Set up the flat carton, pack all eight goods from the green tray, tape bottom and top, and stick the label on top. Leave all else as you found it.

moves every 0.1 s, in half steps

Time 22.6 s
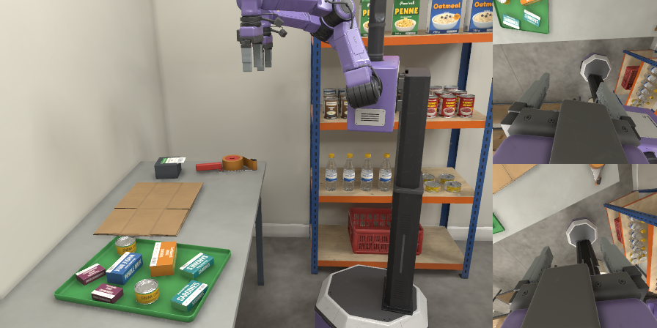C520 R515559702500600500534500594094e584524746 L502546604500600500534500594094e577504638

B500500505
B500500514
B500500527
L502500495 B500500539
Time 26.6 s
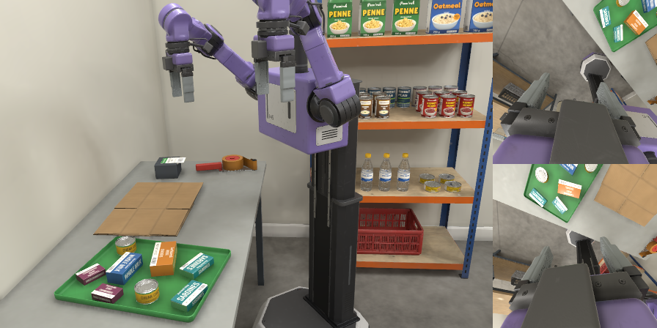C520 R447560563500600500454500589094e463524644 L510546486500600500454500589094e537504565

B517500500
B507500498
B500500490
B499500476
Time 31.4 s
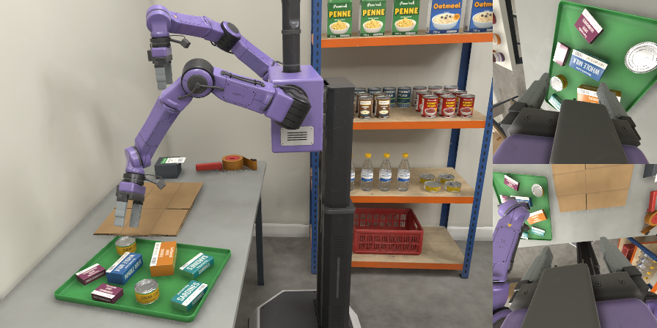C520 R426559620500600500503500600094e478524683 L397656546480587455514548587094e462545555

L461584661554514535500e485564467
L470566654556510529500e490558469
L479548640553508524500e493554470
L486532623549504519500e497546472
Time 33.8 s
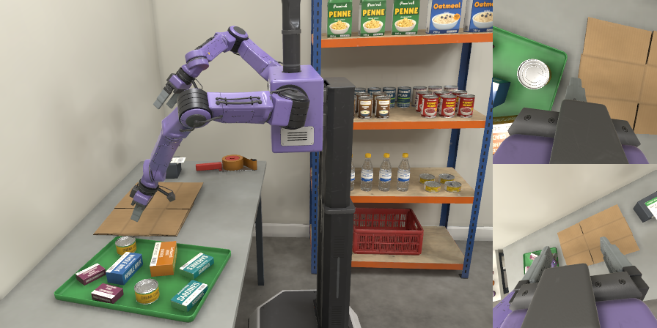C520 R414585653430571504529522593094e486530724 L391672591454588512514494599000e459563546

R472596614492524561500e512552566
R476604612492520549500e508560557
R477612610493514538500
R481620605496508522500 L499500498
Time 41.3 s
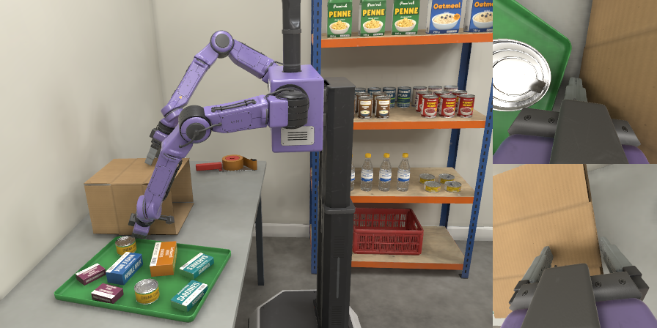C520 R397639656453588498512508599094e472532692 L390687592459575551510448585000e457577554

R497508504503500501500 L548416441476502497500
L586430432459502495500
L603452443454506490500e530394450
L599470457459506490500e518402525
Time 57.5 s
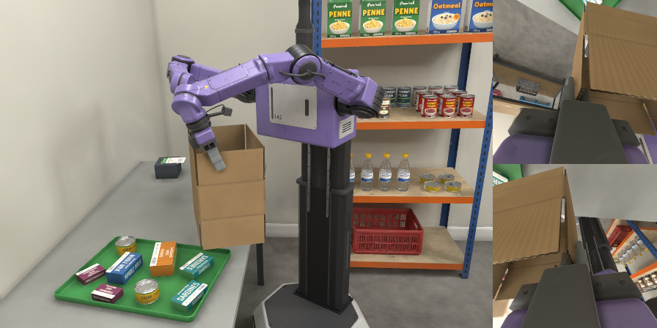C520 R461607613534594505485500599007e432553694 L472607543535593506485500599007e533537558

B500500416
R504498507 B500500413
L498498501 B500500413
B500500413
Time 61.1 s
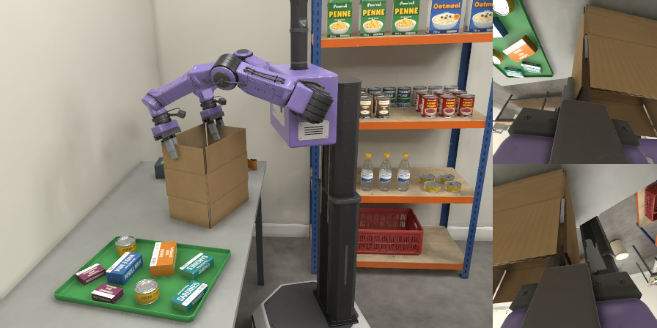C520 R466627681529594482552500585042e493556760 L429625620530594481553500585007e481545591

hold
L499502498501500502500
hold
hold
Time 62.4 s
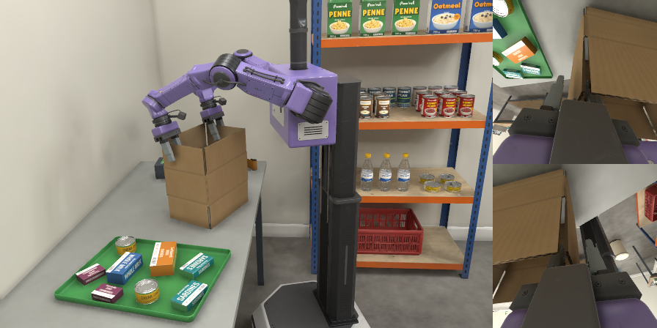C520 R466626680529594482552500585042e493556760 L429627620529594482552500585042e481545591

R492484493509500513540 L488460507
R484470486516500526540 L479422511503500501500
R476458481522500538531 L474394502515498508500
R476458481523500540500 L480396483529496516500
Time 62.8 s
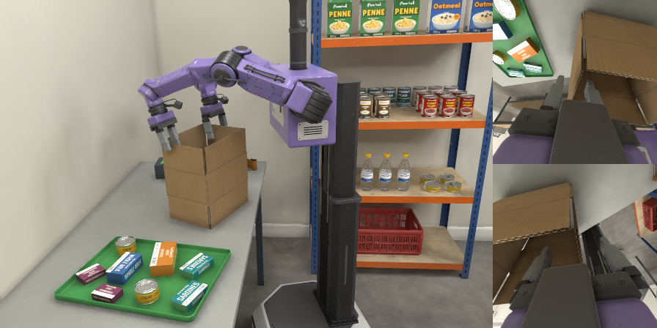C520 R463622679515598491552500585094e491552758 L426614621527595486552498585042e482543591

R480462483520500534500 L492414459544494524500
R485470485516500526500 L502440449551496527460
R491482491508500516500 L508488455543496522460
R495492496 L506532469531498515467e520488410
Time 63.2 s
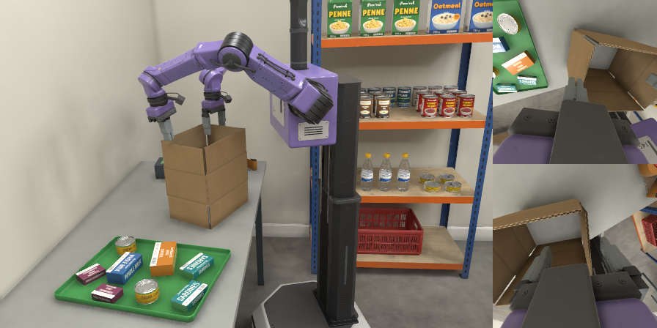C520 R461617676501600500552500585094e489545754 L425605614514598511551484584003e489528572

L502566487515498508500
R496500502 L500576500
R490498489 L506554515
R483496473 L517524527502500499500
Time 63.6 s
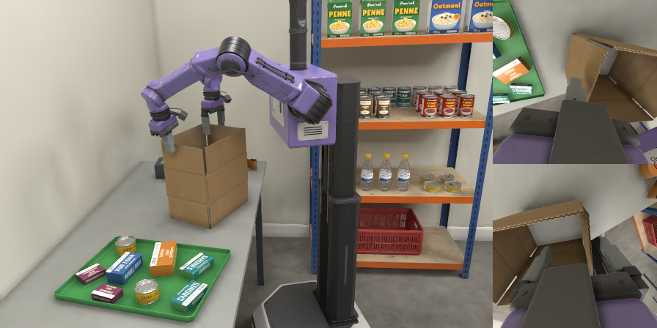C520 R460617676500600500552500585094e489545753 L426617614511598517551479583000e488531566

R475496452 L531502545509500495500
R468498440 L537502557518500491500
R463508434 L542518566527500483500
R457520432500500500500 L540534567534500480500
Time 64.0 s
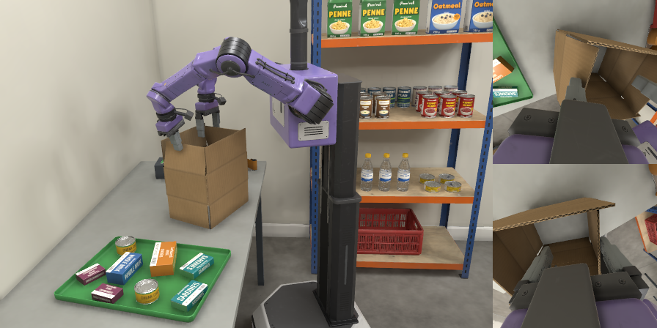C520 R455617666500600500552500585094e481542744 L432618623517595528549468581000e488532566

R459532436 L538554564537500476500
R465538442 L533566555538500478500
R473540453 L525568539536500479500
R479542464 L515564524534500480500
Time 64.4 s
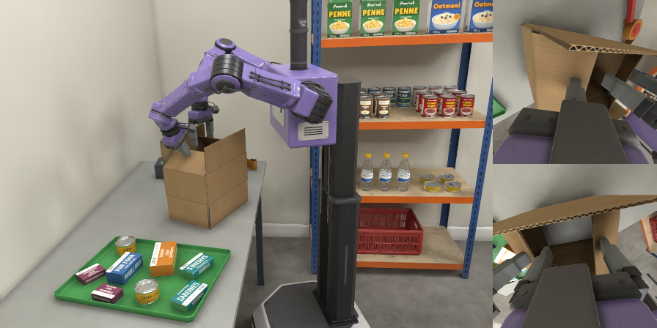C520 R449623657501600501552499585094e472542733 L438628632529583547544445571000e482543562

R481542472 L508556511526500484500
R485544476 L505550504515500490500
R487548480 L501536502
R490552485 L500522500
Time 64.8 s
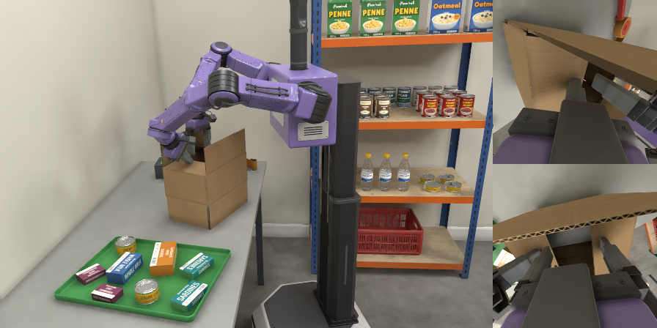C520 R447630653500600501552499585094e468545728 L439635634534576555540436565000e480553560

R492552489 L499510498500500500500
R494548492
R497534495
L499504498
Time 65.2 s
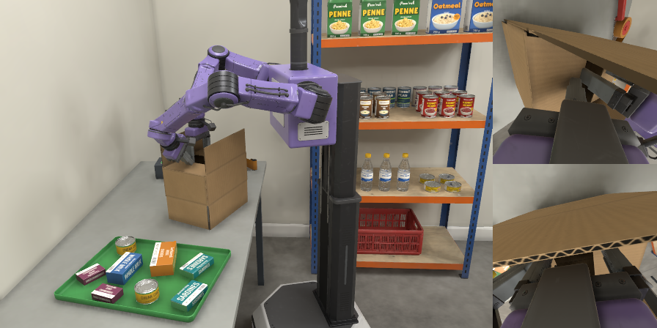C520 R446638651500600501552499585094e465549725 L439636634534576555540435565000e479553560

R500506500
hold
hold
hold
L492460481502500512500
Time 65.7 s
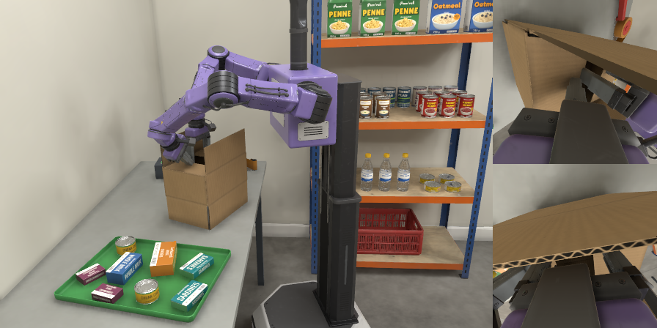C520 R446638651500600500552500585094e465549725 L439636633534576555540436565000e479553560

L488418464506500524500
L492382450509498534500e558420422
L508376451509498534500e573422416
L526382450510498536500
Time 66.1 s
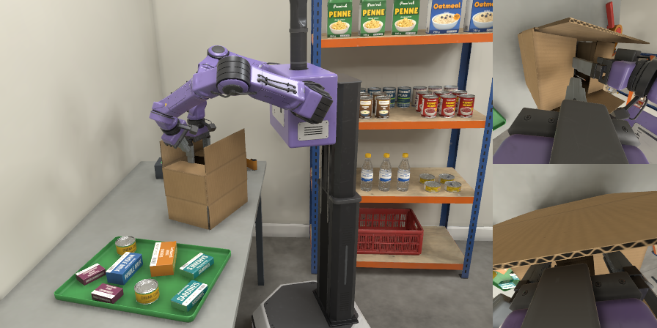C520 R446638651500600500552500585094e465549725 L438617626518579559551441563000e487542549

L543394448510498536500
L569424446510498536500
L593454444510498536500
L610482446509498534500
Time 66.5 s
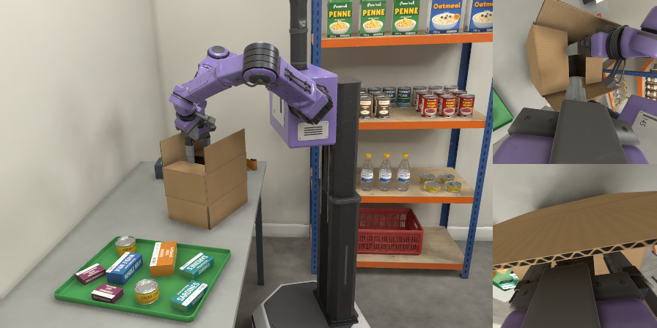C520 R446638651500600500552500585094e465549725 L450605616500577564562450561000e506533532

L613500449508498532500
L595528461506498524500
L568550475504500516500
L523546497502500508500
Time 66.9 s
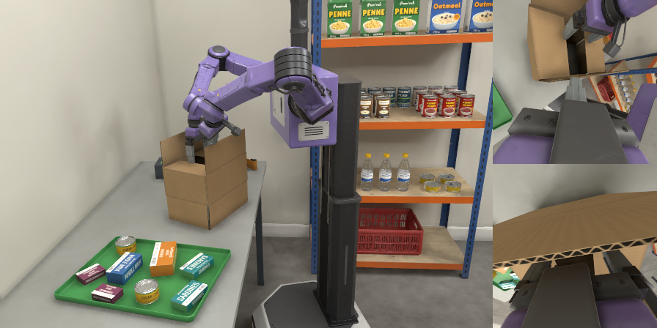C520 R446638651500600500552500585094e465549725 L465609610488574567568457559000e525535519

L482524514
L452508530
L438506537
L435512539
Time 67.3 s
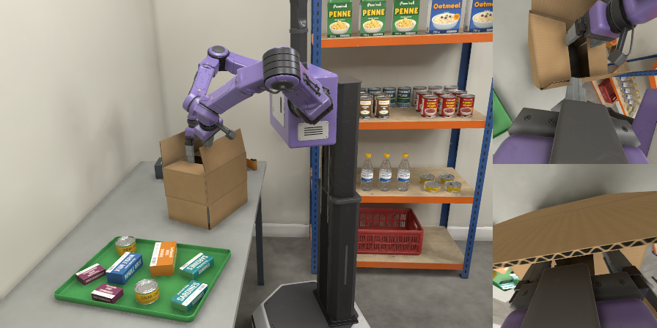C520 R445638651500600500552500585094e465549725 L458611614488574566569458559000e519535522

L435520539
L438532537
L442544535
L451556528
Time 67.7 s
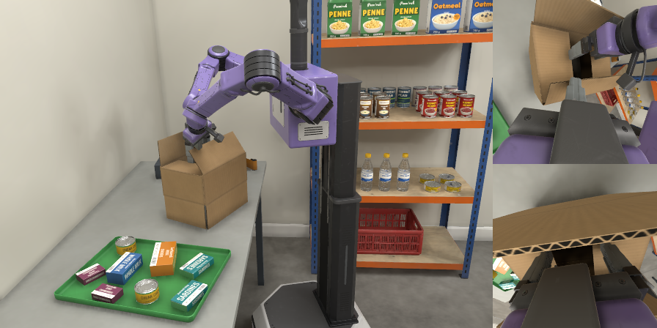C520 R445638651499600500552500585094e465549725 L449615620488574567569458559000e507537529

R499496503 L464566521
R494460514 L481572510
R486416525500502500460 L496572500
R481380533500502500460 L504564495
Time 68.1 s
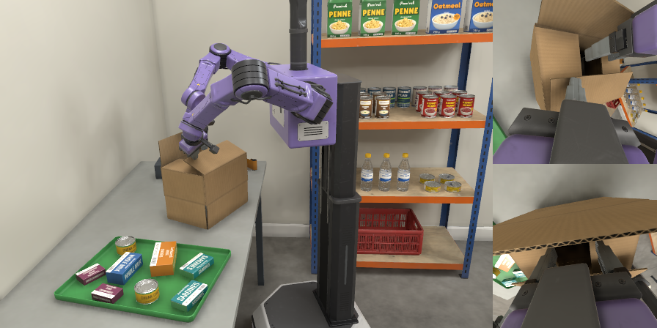C520 R444630654500600500553500585061e467546728 L444627623488573567569457559000e499542532

R477364530500502500460 L509556495
R465368519492500502460 L509540495
R446380508481500508460 L507526496496500497500
R417418497463500515479 L504520498484496486500
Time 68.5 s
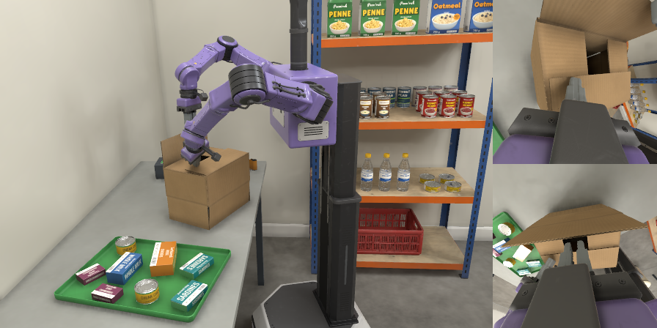C520 R437608657497600493553507584000e474539734 L445633623488574567568458560000e497546532

R394458488447502524500 L500522500469494476500
R381498481438502528500 L496522502458492468500e460438605
R388522480438504528500 L495522503455492467500e463448610
R421554483454502520500 L496522502458494468500e466464602
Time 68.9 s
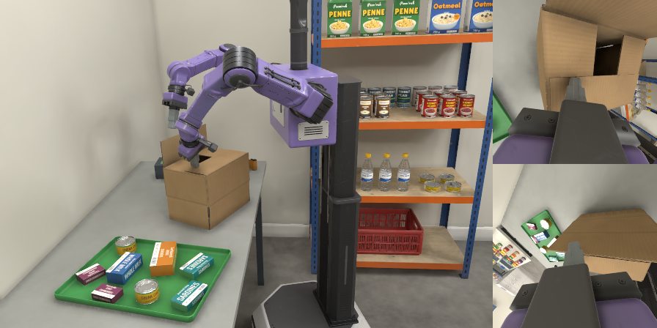C520 R419607654482590461550543575000e476548743 L444635623499588548559462571000e492537546

R463578486474502511500 L500524500464496474500e472480587
R506564481 L504522498477498483500e479494559
R532534474 L504520498488498490500e489502531
R547510468
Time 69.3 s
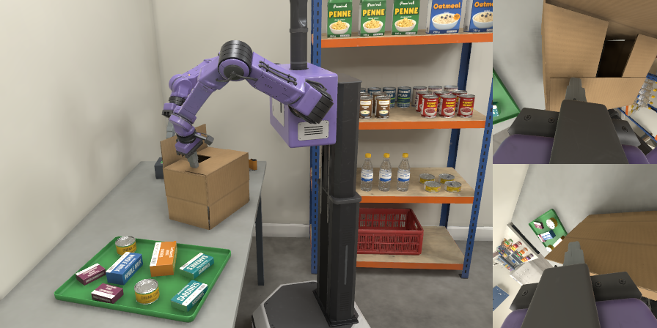C520 R419616651479587455549550572000e475555745 L444635623507593536554466577000e489533557

R552512466
R550528467
R546542471
R537552476
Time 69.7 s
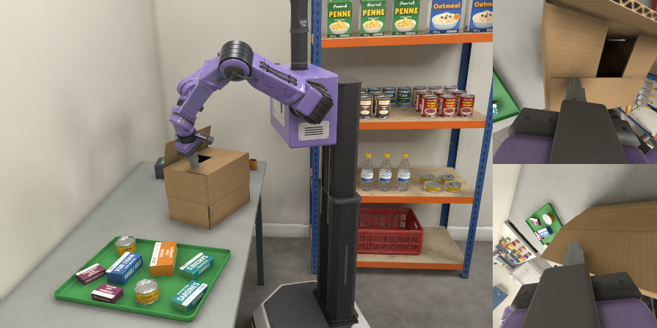C520 R427620646478587455549550572000e475554744 L445636623507593536554466577000e489533558

R533558480
R527560483
R522562486
R515560490
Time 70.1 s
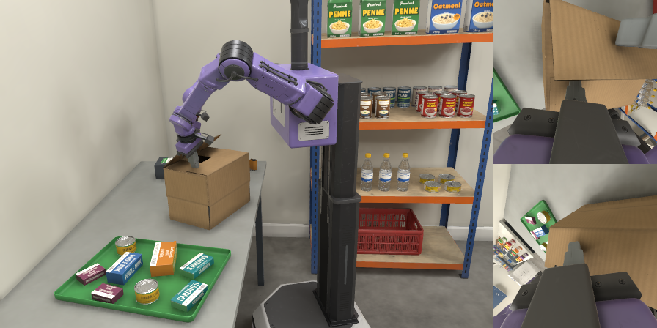C520 R432629643478586455549550572000e473557743 L445636623507593536554466577000e489533558

R510554493
R502540499
R496526502
hold
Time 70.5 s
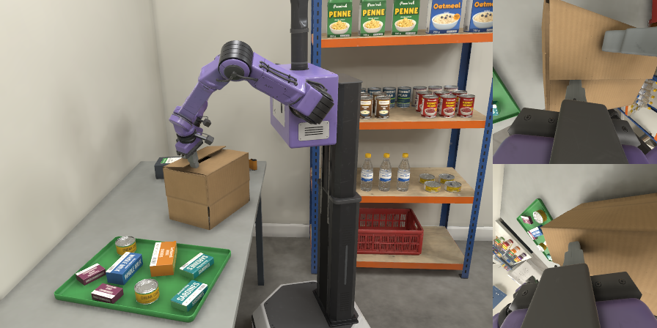C520 R433634642479586454549550571000e472559742 L444635623507593536554466577000e489533558

hold
hold
R497470504 L517488482
R498428505 L534458466
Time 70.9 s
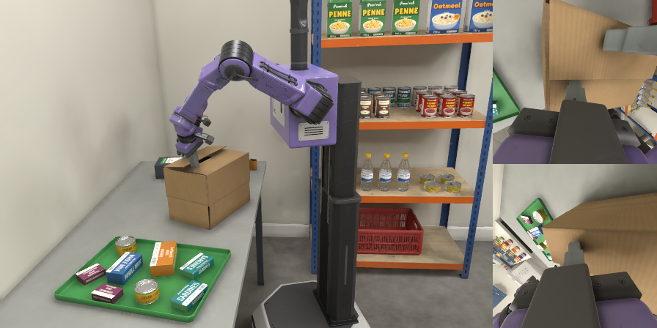C520 R433633642479586454549550572000e472559742 L445635623507593536554466577000e489533558

R489390510 L550430453
R488380511 L560414450
R488406507 L561404457
R491444505 L552402466
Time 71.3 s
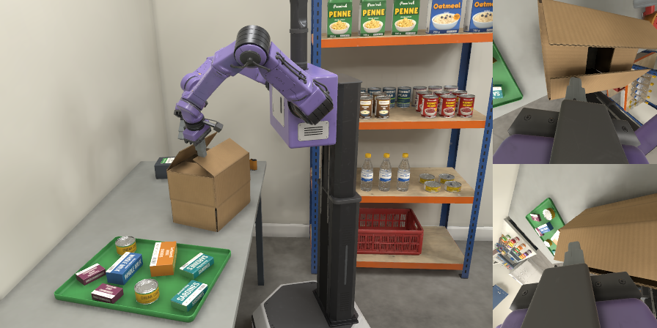C520 R431615644479587455549550572000e476552744 L453622615506593536554466577000e501523549

L533424478
R495496503 L516456487
L506484494
hold
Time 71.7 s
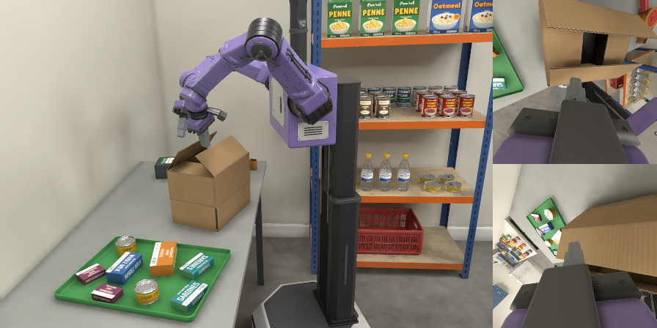C520 R430612644479587455549549572000e476551744 L458612613507593536554466577000e509519546

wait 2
R500500500
R493500499497502504500
R478498498495504507500
R460494496490508512500
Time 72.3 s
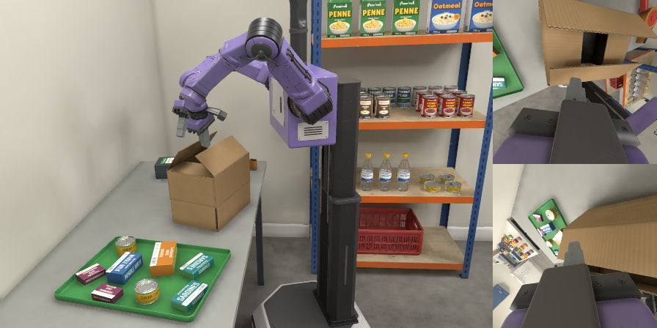C520 R429612644477586454549551571000e476551745 L458612612507593536554466577000e509519546

R440490498487512518500
R424484497481514524500
R410480498477514530500
R400472499473514535500e500510504
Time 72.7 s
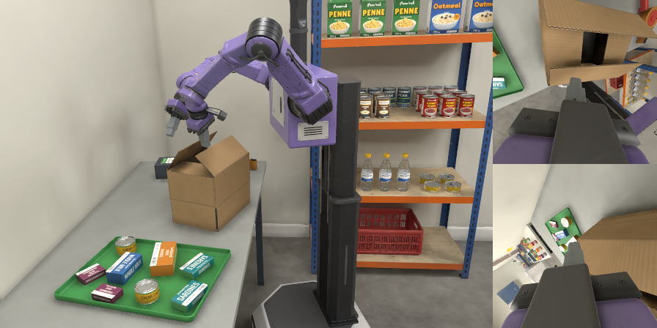C520 R417610644463577448546563562000e476553745 L458612612507593536554466577000e509519546

R394464502470512538500e500508504
R394458504467510540500e500508504
R399452506464504544500e501512506
R410452509464496544500e501514506
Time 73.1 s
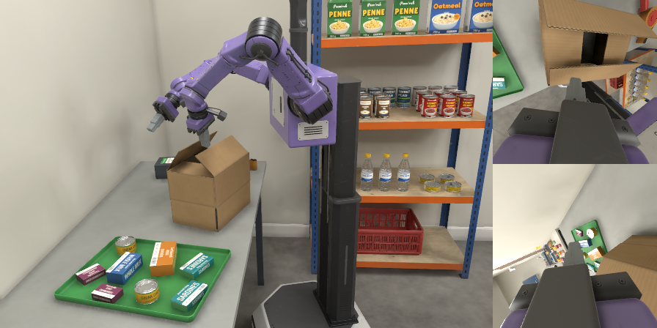C520 R399603644444557439533582546000e476555746 L458612612507593536554466577000e509518546

R425452512464488544500e502516508
R445460516469480539500
R471474518473470535500e503520510
R495494521481460528500e503522510
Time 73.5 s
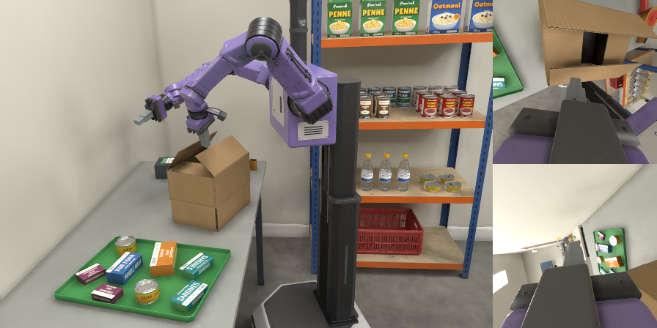C520 R389596646441530425508595531000e476557747 L458612612507593536554466577000e509518546

R519520524488452520500e502522508
R542546532499444512500e501520506
R562574544510440502500e501520506
R578600563523436492500e505518509
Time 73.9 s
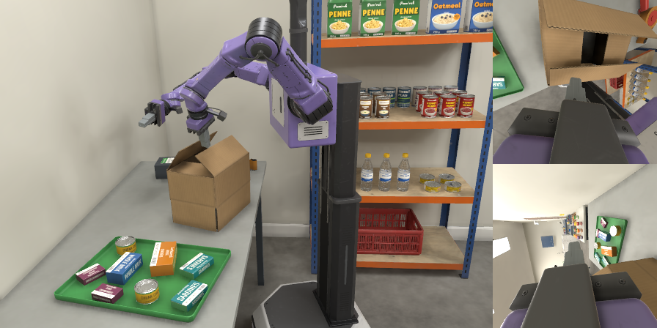C520 R394602651464523409490596528000e477560748 L458612612507593536554466577000e509519546

R591624583535436481500e504516507
R600640608547438473500e503514505
R605646634556440466500e499516503
R607646659565446461500e500518504
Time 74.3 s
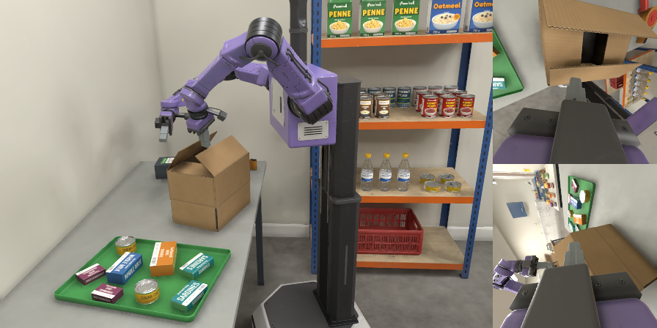C520 R408621665497542410489590543000e477563750 L458612612507593536554466577000e509519546

R604636680572452457500e502512504
R599622696577458457500e502512504
R591598705580464458500e502512504
R582576706578468459500e501514502
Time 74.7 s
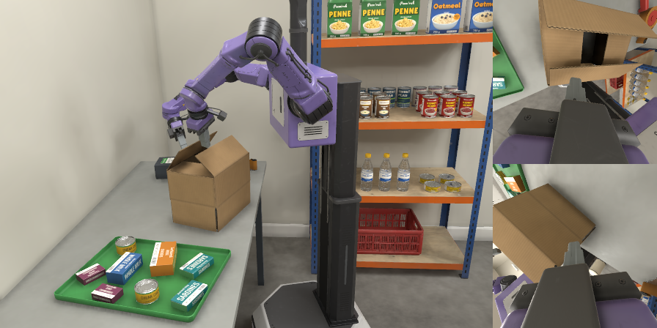C520 R428646700537573443493564577000e478566751 L458612612507593536554466577000e509518546

R574554700577474462500e501510502
R563534688573478466500e500506500
R554514671566480472500e501504502
R545502648559484475500e501506502
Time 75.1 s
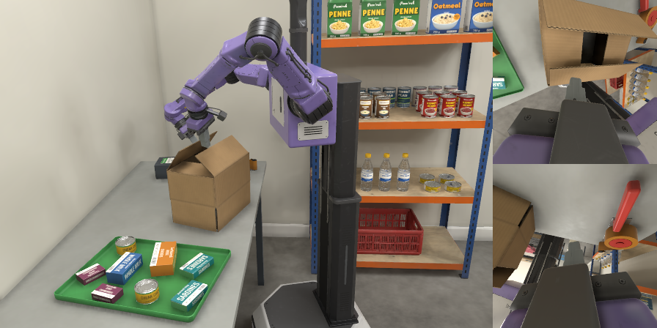C520 R440654733559579482491528596000e479568752 L458612612507593536554466577000e509519546

R533494623550486478500e502504499
R524490596539490484500e497506499
R516490569527492488500e499502498
R510492540517494493500e500500500
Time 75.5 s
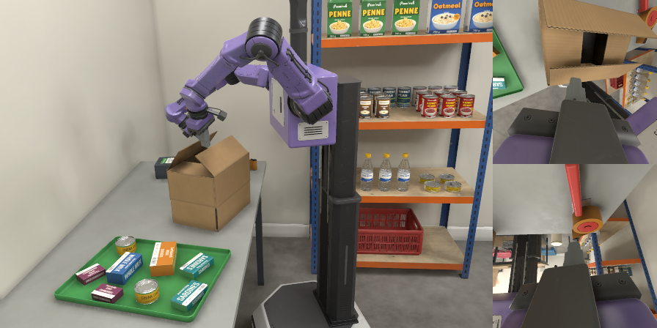C520 R444653751567574505487505599000e479568752 L458612613507593536554466577000e509519546

R505496518e500500500
R502498504504498498500
R500500500
hold
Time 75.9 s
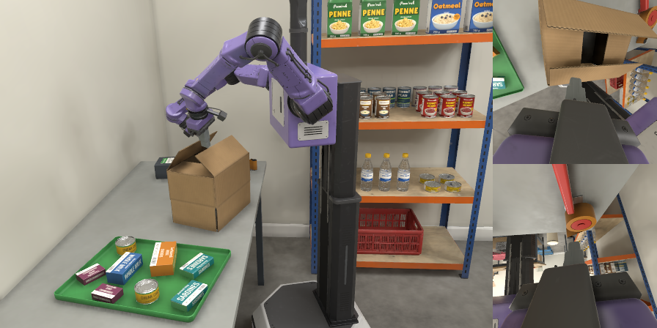C520 R445652754569572510485500599000e479569752 L458612612507593536554466577000e509519546

hold
R499552498501500502540
R499596498501502502540
R500602500500500500540
